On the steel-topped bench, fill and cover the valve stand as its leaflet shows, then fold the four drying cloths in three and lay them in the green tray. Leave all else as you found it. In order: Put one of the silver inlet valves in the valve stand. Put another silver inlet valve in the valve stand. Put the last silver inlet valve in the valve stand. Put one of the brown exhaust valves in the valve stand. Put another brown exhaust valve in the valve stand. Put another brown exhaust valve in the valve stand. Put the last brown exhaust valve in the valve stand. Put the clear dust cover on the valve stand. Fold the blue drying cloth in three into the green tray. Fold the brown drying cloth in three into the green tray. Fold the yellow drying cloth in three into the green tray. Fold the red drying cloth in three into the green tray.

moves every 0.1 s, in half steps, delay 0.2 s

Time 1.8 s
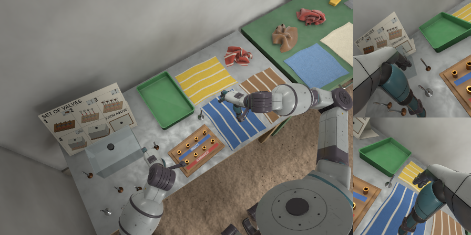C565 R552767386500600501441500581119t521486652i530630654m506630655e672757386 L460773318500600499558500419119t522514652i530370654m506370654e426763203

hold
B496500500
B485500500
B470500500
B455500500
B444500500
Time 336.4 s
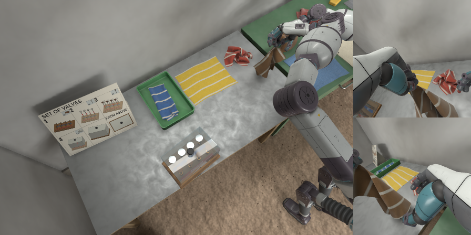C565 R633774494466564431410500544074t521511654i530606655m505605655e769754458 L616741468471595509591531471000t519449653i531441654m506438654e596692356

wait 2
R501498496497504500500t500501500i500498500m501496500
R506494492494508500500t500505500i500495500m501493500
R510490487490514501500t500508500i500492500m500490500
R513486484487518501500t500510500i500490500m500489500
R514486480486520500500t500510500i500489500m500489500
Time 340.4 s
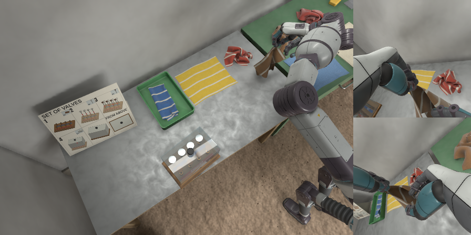C565 R634755462415530457470539587027t522535653i530583654m506583654e802732450 L616740468471595509591531471000t519449653i531441654m506438654e596692356

R483506492t500498500m500500501
R487506493t500503499i500496499m500498499
Rt500499500i500499500m500499500
Rt500504500i500498500
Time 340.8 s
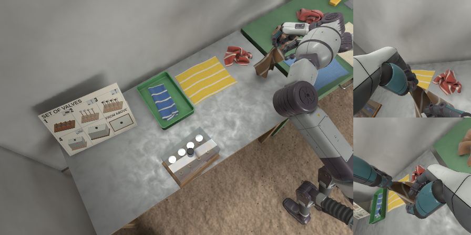C565 R630757459415531457470539587024t522537653i530581654m506581654e798733451 L616741468471595509591531471000t519449653i531441654m506438654e596692356

Rt500508498i500496499m500497499
Rt499499501i500500501m500498501
Rt499501501i500498501m500496501
Ri500499501m500497501
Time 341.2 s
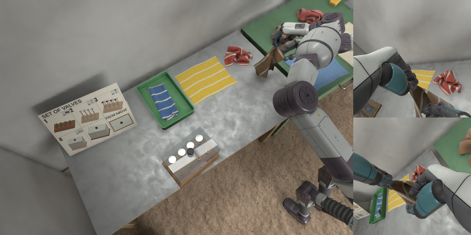C565 R629757459415530457470539587014t522543652i530577653m506578653e798733451 L616740468471595509591531471000t519449653i531441654m506438654e596692356

Rt500503501i500495500m500495500
Rt500504500i500495500m500494500
Rt500505500i500495500m500495500
Rt500505500i500495500m500494500
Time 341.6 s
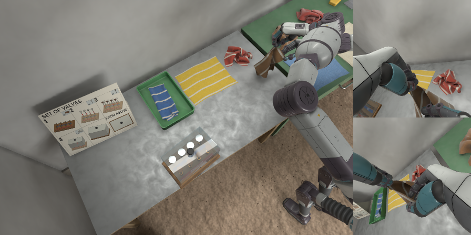C565 R629757459415530457470539587011t521542653i529575655m506574655e798733451 L616741468471595509591531471000t519449653i531441654m506438654e596692356

Rt500505500i500495500m500494500
Rt500505500i500495500m500495500
Rt500505500i500494500m500494500
Rt500505500i500494500m500494500
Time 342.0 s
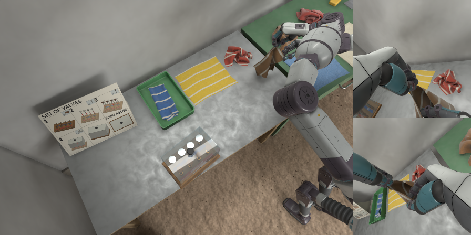C565 R629757459415530457470539587000t521548653i529569655m506567655e798733451 L616741468471595509591531471000t519449653i531441654m506438654e596692356

Rt500507499i500493499
Rt501511497i500492497m500497498
Rt502523492i499484494m501493496
Rt503533486i499478490m501490494
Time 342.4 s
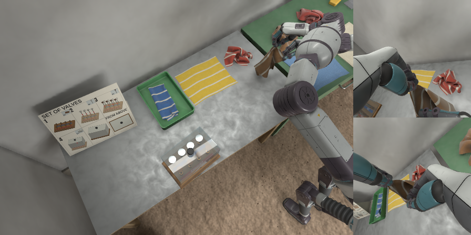C565 R629757459415530457470539587000t521549655i530566656m506562656e798733451 L616741468471595509591531471000t519449653i531441654m506438654e596692356

Rt504534485i499477490m501489494
hold
hold
hold
